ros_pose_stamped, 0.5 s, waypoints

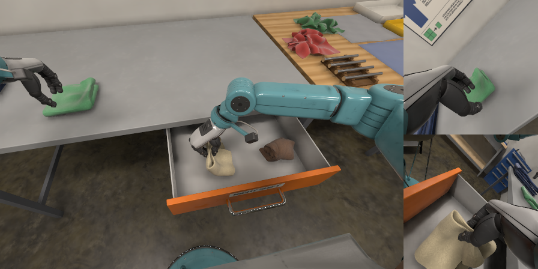R 447 -84 765, 0 -14 -99, 1 99 -14, 4, tips 21 27 125, 21 47 125, 4 44 124. L 617 306 923, 7 0 -100, -100 1 -7, 36, tips 15 -22 124, 21 -72 125, 4 -72 126. Base. Head -12 54. Camera 187 -15 1242, 57 -12 -81, -20 -98 0
right_pose: {position: {x: 0.4472, y: -0.0843, z: 0.7655}, orientation: {x: -0.004, y: -0.998, z: 0.069, w: 0.001}}
right_gripper: {position: 0.0036}
right_thumb: {thumb_x: 0.0207, thumb_y: 0.0270, thumb_z: 0.1255}
right_index: {index_x: 0.0212, index_y: 0.0473, index_z: 0.1247}
right_middle: {middle_x: 0.0040, middle_y: 0.0437, middle_z: 0.1236}
left_pose: {position: {x: 0.6174, y: 0.3063, z: 0.9229}, orientation: {x: -0.704, y: 0.709, z: -0.023, w: 0.025}}
left_gripper: {position: 0.0358}
left_thumb: {thumb_x: 0.0154, thumb_y: -0.0216, thumb_z: 0.1240}
left_index: {index_x: 0.0210, index_y: -0.0724, index_z: 0.1253}
left_middle: {middle_x: 0.0041, middle_y: -0.0723, middle_z: 0.1256}
base: {forward: 0.0000, left: 0.0000, turn_left: 0.000}
head: {pan: -0.202, tilt: 0.950}

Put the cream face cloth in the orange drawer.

right_pose: {position: {x: 0.4480, y: -0.0601, z: 0.7513}, orientation: {x: -0.005, y: -0.999, z: 0.041, w: -0.001}}
right_gripper: {position: 0.0000}
right_thumb: {thumb_x: 0.0209, thumb_y: 0.0729, thumb_z: 0.1039}
right_index: {index_x: 0.0176, index_y: 0.0213, index_z: 0.1093}
right_middle: {middle_x: 0.0056, middle_y: 0.0333, middle_z: 0.1164}
left_pose: {position: {x: 0.6173, y: 0.3064, z: 0.9229}, orientation: {x: -0.704, y: 0.709, z: -0.023, w: 0.026}}
left_gripper: {position: 0.0360}
left_thumb: {thumb_x: 0.0155, thumb_y: -0.0213, thumb_z: 0.1241}
left_index: {index_x: 0.0210, index_y: -0.0726, index_z: 0.1254}
left_middle: {middle_x: 0.0041, middle_y: -0.0726, middle_z: 0.1248}
head: {pan: -0.201, tilt: 0.949}
